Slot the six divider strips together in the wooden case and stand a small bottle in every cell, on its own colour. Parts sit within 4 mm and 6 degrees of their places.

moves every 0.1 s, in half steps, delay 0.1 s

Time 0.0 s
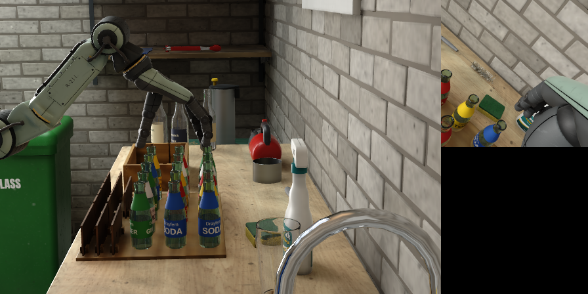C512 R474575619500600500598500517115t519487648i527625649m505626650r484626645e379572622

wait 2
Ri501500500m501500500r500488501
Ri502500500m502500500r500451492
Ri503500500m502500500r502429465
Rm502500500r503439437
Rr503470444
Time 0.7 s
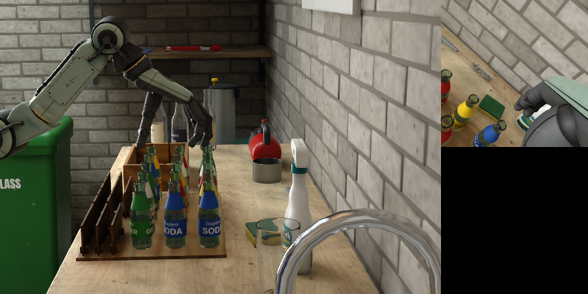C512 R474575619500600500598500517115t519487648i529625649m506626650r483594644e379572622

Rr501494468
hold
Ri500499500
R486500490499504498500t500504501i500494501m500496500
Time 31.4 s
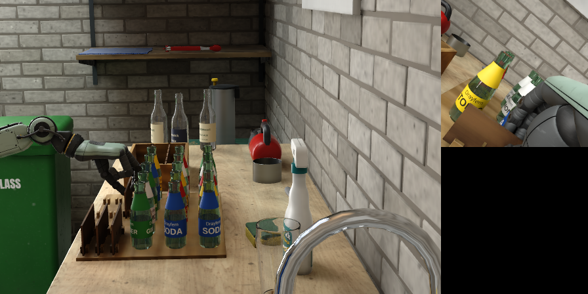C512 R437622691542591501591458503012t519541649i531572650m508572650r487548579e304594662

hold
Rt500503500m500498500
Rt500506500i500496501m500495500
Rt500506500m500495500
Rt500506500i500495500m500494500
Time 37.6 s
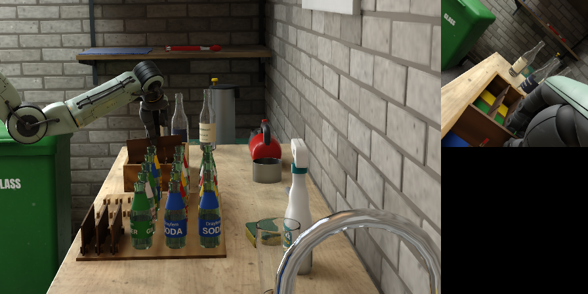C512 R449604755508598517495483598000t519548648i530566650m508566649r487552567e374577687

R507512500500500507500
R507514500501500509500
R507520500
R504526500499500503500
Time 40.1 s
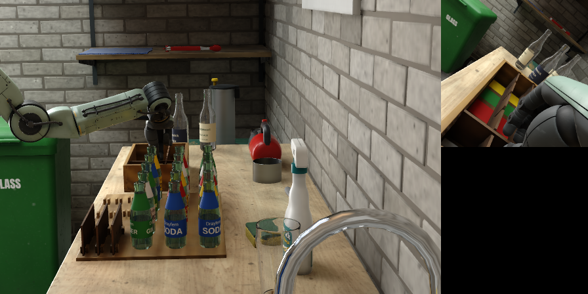C512 R450616755501599517496483599011t519542649i530572650m509572650r487550570e376576687

R478458446503520498500r500499506
R469488420505528497500
R465504406505534497500
R465504402505534497500
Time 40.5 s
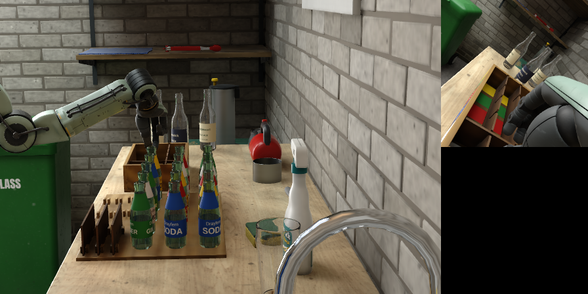C512 R446607744506598519511481597012t519540649i530572650m509572650r487548579e366583680

R465506402503534498500
R467506402503534498500
R471506400505534497500
R472506399505534497500
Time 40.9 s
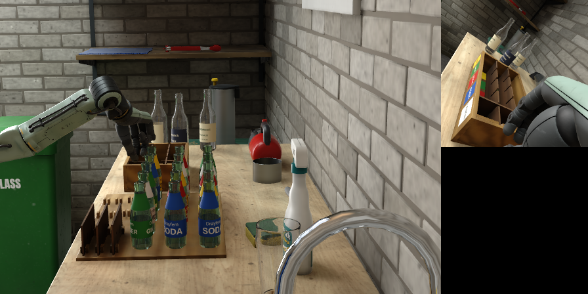C512 R439607723514597520535476590012t519540649i530572650m509572650r487548579e347592670

R475506400503534498500
R480506400502534496500
R481508398502536496500
R481506398502536496500
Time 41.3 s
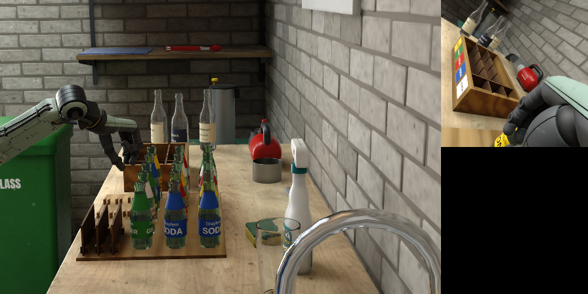C512 R434608700522596520557471577012t519540649i530572650m509572650r487548579e329595666

R481506398502534496500
R483506397502534496500
R484506399502536496500
R484506399504536495500
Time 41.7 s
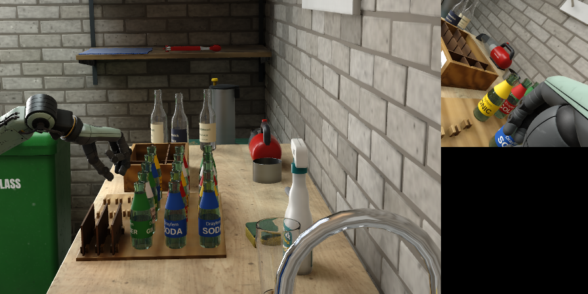C512 R430609678530594516574467559012t519540649i530572650m509572650r487548579e316596667

R482506400505534497500
R482506400503534498500
R483506397502536496500
R484506399502536496500
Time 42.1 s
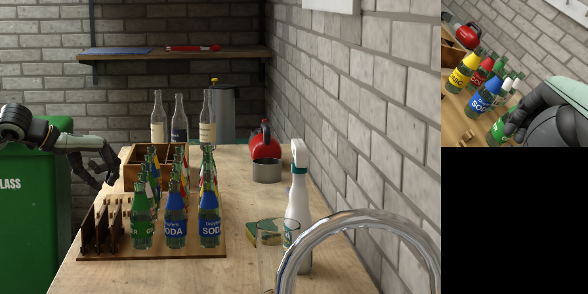C512 R427610656536592512585462536012t519540649i530572650m509572650r487548579e310595671

R484506399502536496500
R484508404502534496500
R487512426502528499500
R492518453500520500500
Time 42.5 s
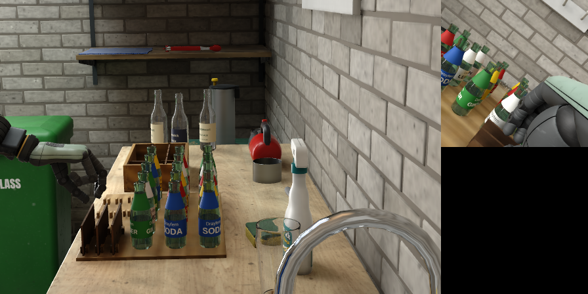C512 R423610633542591505590458512012t519540649i530572650m509572650r487548579e309595675

R497514476
hold
R499500498500502500500
hold
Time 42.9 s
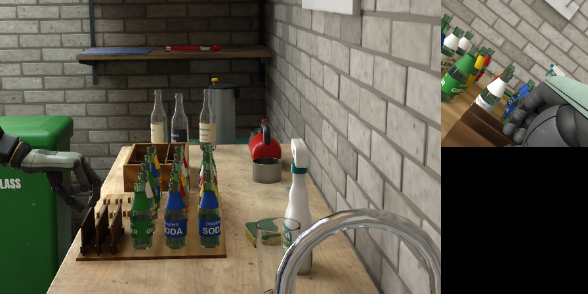C512 R422613627542591502591458504012t519540649i530572650m509572650r487548579e309595676

R500502500
R503518501
R503536501
R501540502499500498500
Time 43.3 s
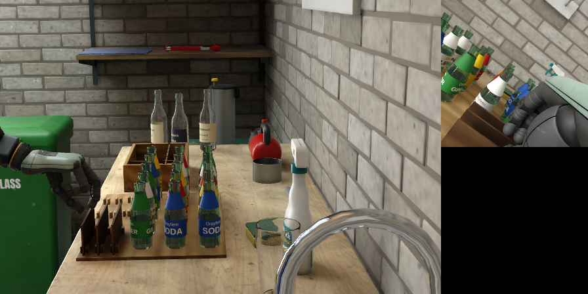C512 R422614627542591502591458503012t519540649i530572650m509572650r487548579e309595676

R502536499
R500522500
hold
R500500500
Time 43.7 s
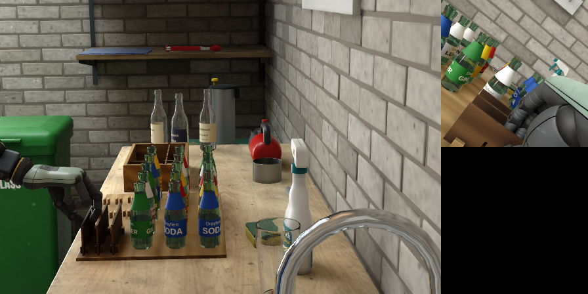C512 R423622627543590501590457503012t519540649i530572650m509572650r487548579e307595677

hold
Rt500501500i500499500m500498500
Rt500505500i500496500m500495500
Ri500496500
Rt500505500i500495500m500495500
Rt500504500i500495500m500495500
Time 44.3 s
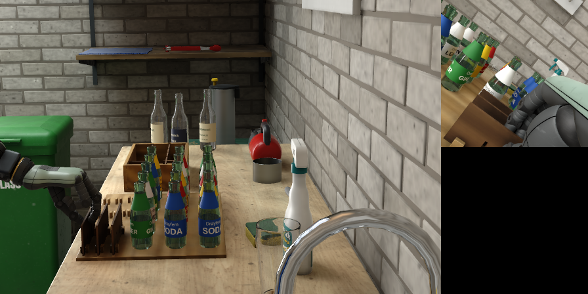C512 R423622627543590501590457503006t519544649i530569650m509568650r487548579e307595677

Rt500499500i500495500m499499500
Rt500503499i500498499m499498499
Rt501513496i499496498m499494497r500501498
Rt502522492i498493496m499491495r500500496
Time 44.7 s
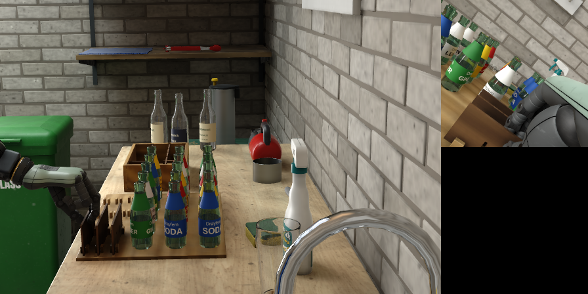C512 R423622627543590501590457503003t519544649i531565650m508566650r487548579e307595677

Rt503524491i498490496m499489495
Rm499489494r500500497
Ri498489496r500500497
Rr500500497
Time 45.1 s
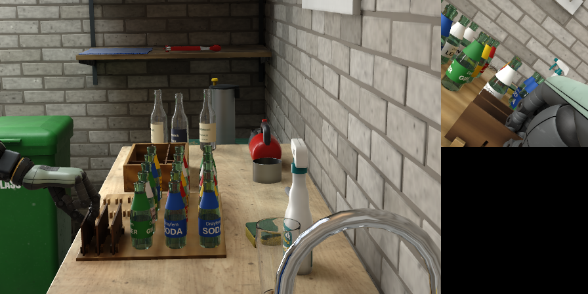C512 R422622627543590501590457503000t519547648i531566650m508566650r487548576e307595677

Rr500501497
Rr500501497
R500500500500500500500
R500494500500500504500r500501497
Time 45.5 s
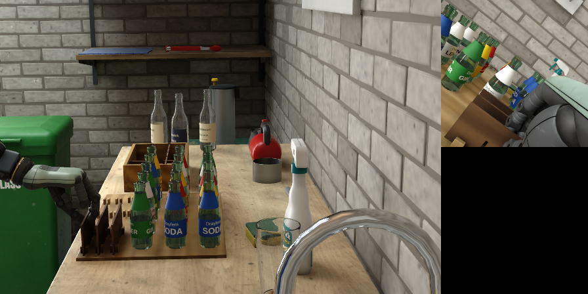C512 R422622627542591501590457503000t519547648i531565650m508565650r487549571e307595677

R498486501501500509500
R498482501500500514500
R497478499499500517500m500490495r500501498
R496466498499500522500
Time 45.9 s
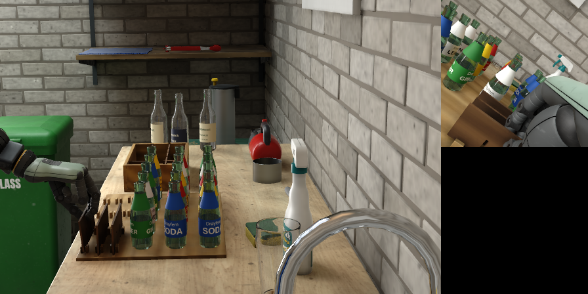C512 R422619627535594501594465503000t519547648i531565649m508565649r487550569e309595675

R495456503499498524500
R491454527498492520500
R488460557500484514500
R485474582498476508500
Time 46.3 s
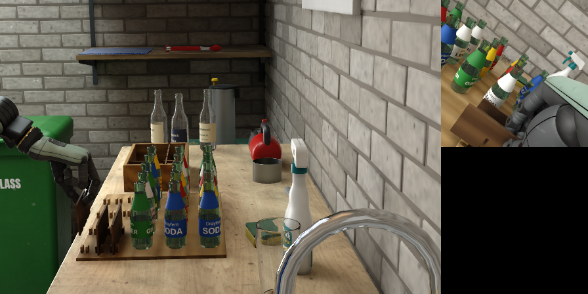C512 R420611629521598501598479506000t520547648i531564649m509565649r487551567e315596670

R484484599498470501500
R486490606500468500500
R487492607502468499500
R489490606502468499500
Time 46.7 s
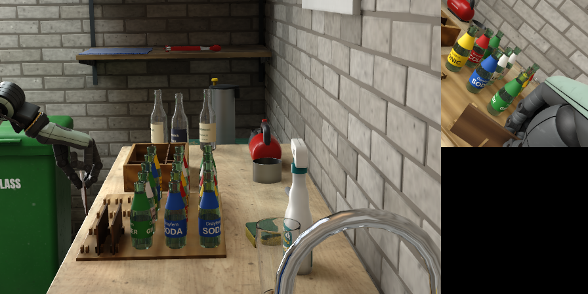C512 R416607653517598503594483529000t520547648i531564649m509565649r487551567e312595670

R489490606502468499500
R488492605502468499500
R486490606502468499500
R487490607502468499500
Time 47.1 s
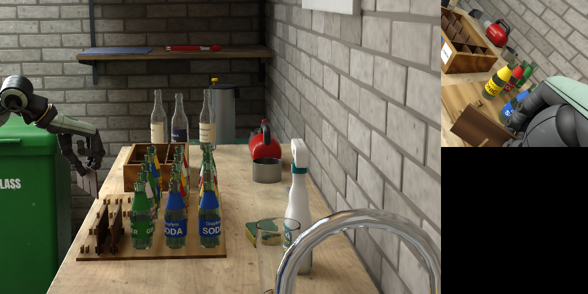C512 R413605676516598506585483550000t520547648i531564649m509565649r487551567e308595669

R490490608502468499500
R494490607502468499500
R500492606502468499500
R512492606502468499500
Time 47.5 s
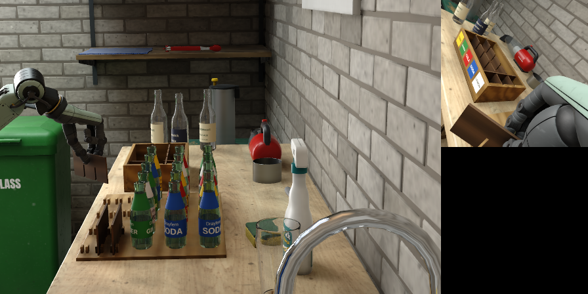C512 R411602700515598509570483569000t520547648i531564649m509565649r487551567e311595666

R524490606502466499500
R538492602503466501500
R549492597503468501500t502522491m498491496r500501500
R557490592502468499500
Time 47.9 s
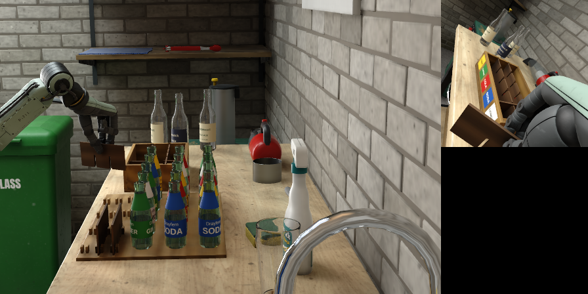C512 R417601723512599512551483584000t520547648i531564649m509565649r487551567e327596668

R561490589502468499500
R562492588502468499500
R562492588501468497500
R563490590501470497500
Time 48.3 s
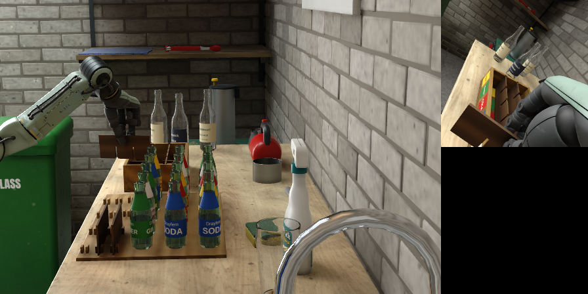C512 R430599743509599514529484594000t519547648i531564649m507565649r487552567e349591677

R562490588502470499500
R560492585502470499500
R557492580502472499500
R546500563502478499500
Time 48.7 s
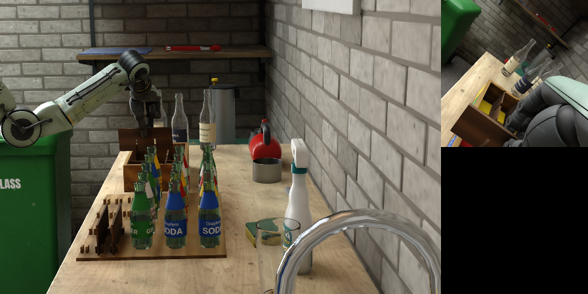C512 R443597762505599515507485599000t519547648i531564649m507565649r487552567e369580689

R529514543502484499500
R517516523502490496500
R507506507
R501500502502500499500
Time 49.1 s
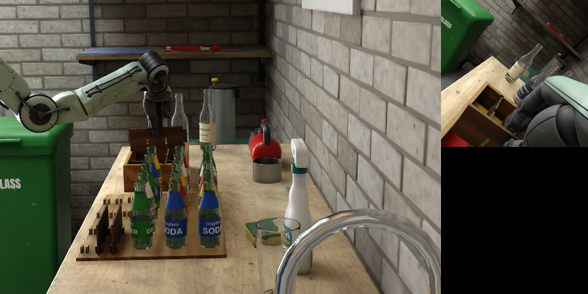C512 R449599770504599515496485599000t519547648i531564649m507565649r487552567e379572695

hold
R502500499
hold
hold
R502500499
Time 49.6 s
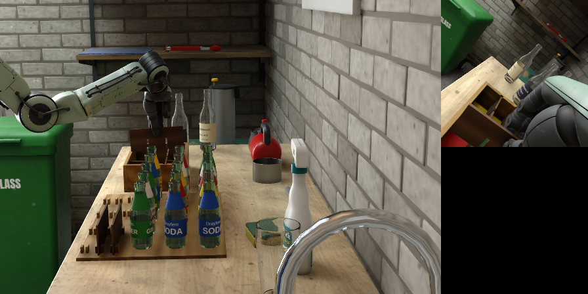C512 R449599770504599516496484599000t519547648i531564649m507565649r487552567e379572695

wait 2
R500500500
R498506501501500497500t502522491m500492497
R496512500500500496500
R496514500500500496500
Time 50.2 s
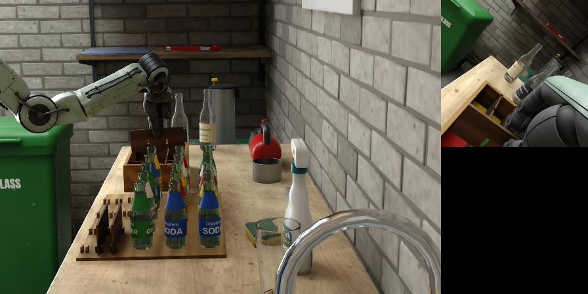C512 R450600770506599516496484599000t519547648i531564649m508565650r487552567e378572695

R497514499
R497512499
R498508501
R496504500
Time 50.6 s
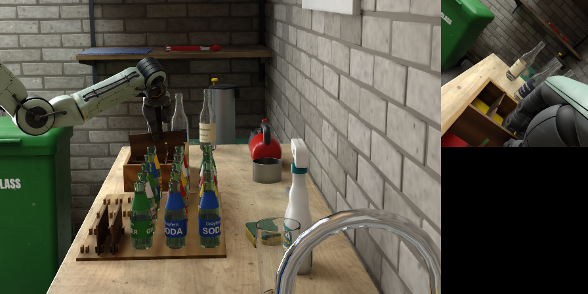C512 R449603770507598516496484599000t519547648i531565649m508565650r487552567e377573694

R494502499
R497504499499500503500
R503508501500500507500
R506512501500500507500
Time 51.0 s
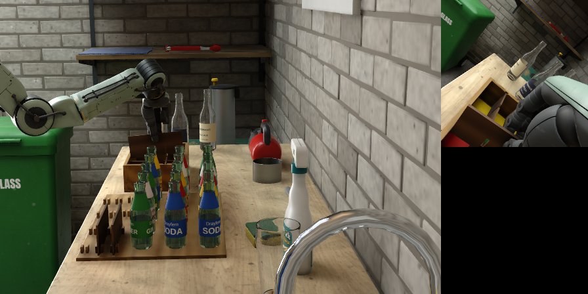C512 R448604770506599516496485599000t519547648i531565649m508565650r487552567e376574694

R507514500500500507500
R506520499500500507500
R504526500
R503536501
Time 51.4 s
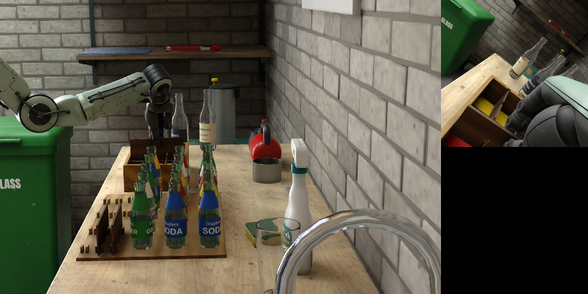C512 R450609770500599515497485599000t519547648i531565649m508565650r487552567e379572695

R500544500500500500500
R500548500
R500544500
R500532500
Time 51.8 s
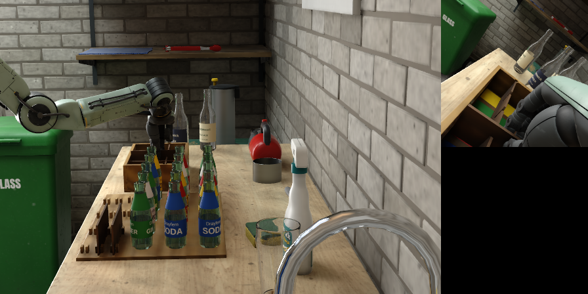C512 R450618770500599515497485599000t519547648i531565649m508565650r487552567e379572694

R500520500
hold
hold
hold
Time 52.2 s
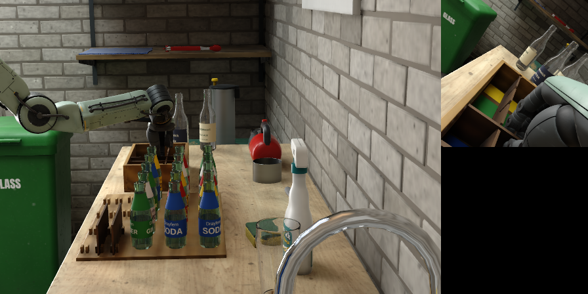C512 R450622770500599516497484599000t519547648i531565649m508565650r487552567e378572694

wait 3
R498500501
hold
hold
Rm499490495
hold
Rt501516494i498492497m499493497
R499498498t500506498i499497499m500498499
R499496498t500499500i500501500m500501500
R500496500
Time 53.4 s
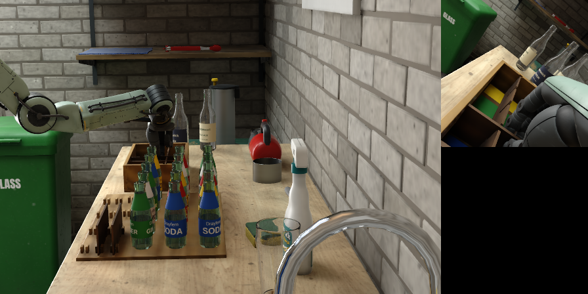C512 R450622770500599515497485599000t519547648i530565649m508565650r487552567e378572694

Ri500501500m500501500
R500496500t500500499i500501500m500501500
R500492500t500498500i500503500m500503500
R500476500t500496500i500505500m500504500
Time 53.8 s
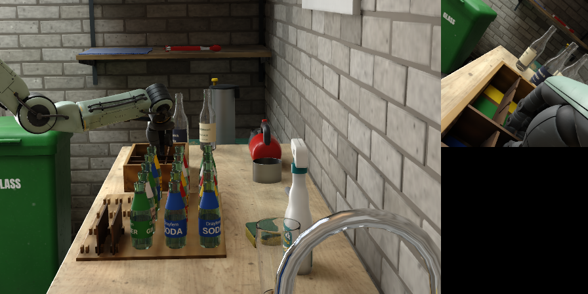C512 R450621770500599515497485599003t519545648i531567650m508567650r487552567e378572694

R499458498i500503500
R495440489500504500500i500502500m500503500r500498505
R490432473502512499500i500501500r500496508
R482456448503520498500r500497509
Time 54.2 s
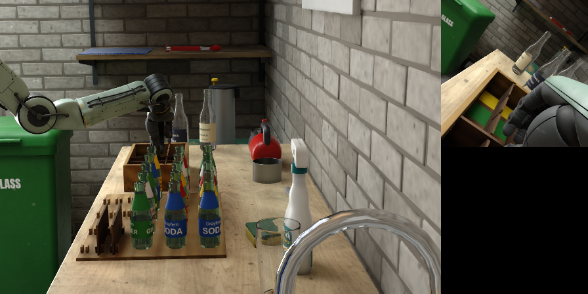C512 R449612769501599516498484599010t519541648i531570650m508571650r487552568e378573694

R474486424503524498500r500499507
R469502409503528498500r500500505
R468506404505530497500
R469506401505530497500
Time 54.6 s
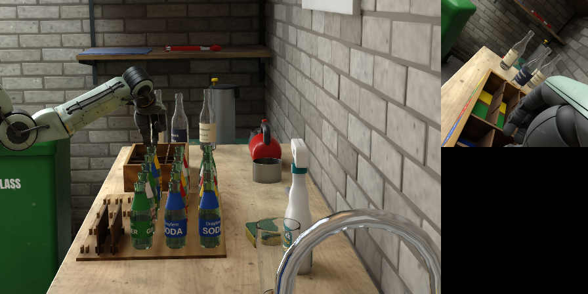C512 R445607754506598518515481597011t519541648i531571650m508572650r487549578e365583684

R468506400502530496500
R472506399502532496500
R477506399503532498500
R481506398503532498500
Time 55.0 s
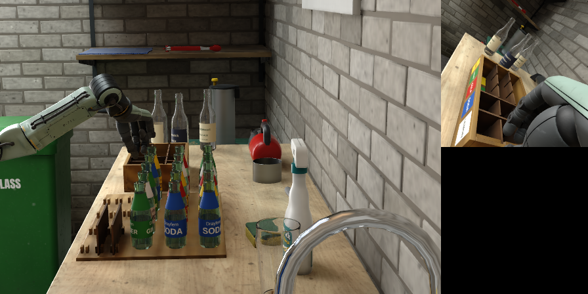C512 R438607732514597519537477590011t519541648i531571650m508572650r487548579e347592673

R485506396504532495500
R489506396504532495500
R492506397502532496500
R492506397502532496500
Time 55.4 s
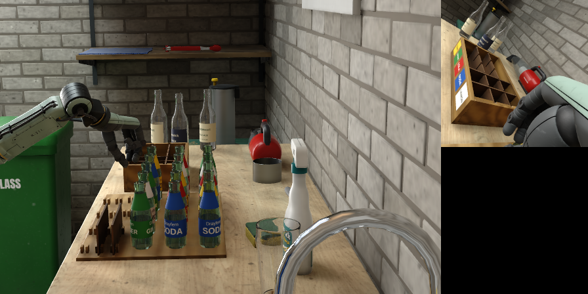C512 R435608709521596519557472577011t519541648i531571650m508572650r487548579e330595667

R492506397502532496500
R495506397502532496500
R495506397502532496500
R494506395502532496500
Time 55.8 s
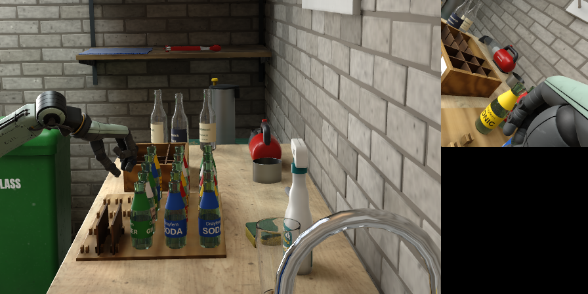C512 R434609686529594517573467560011t519541648i531571650m508572650r487548579e319596666

R494506395502532496500
R495506397502532496500
R495506397502532496500
R492506397502532496500
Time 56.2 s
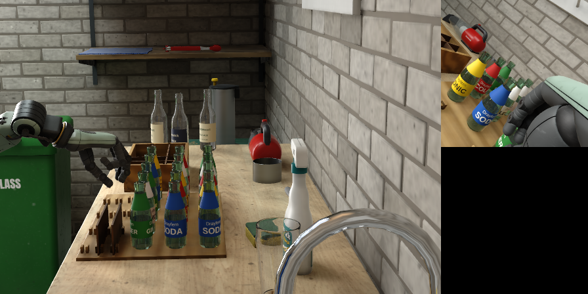C512 R432609663535593512584463540011t519541648i531571650m508572650r487548579e313596669

R494506395502534496500
R495506397502534496500
R496504399502532496500
R496510418503526498500
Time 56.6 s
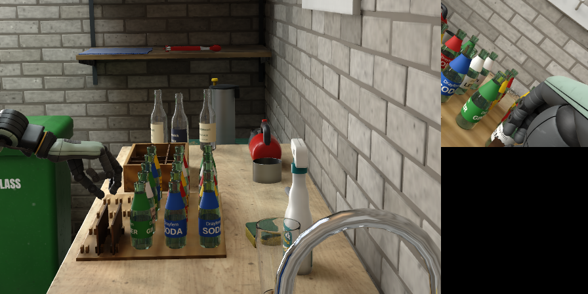C512 R431610641540591506590459517011t519541648i531571650m508572650r487548579e312595671

R497518446502520499500
R498514471499512498500
hold
hold
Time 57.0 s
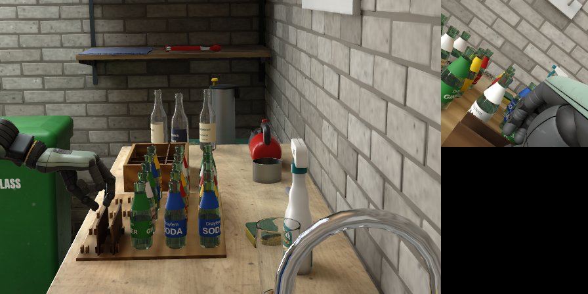C512 R430613627543590502590457503011t519541648i531571650m508572650r487548579e313595671

R502520499498500501500
R503538498
R503542498498500501500
R502536499
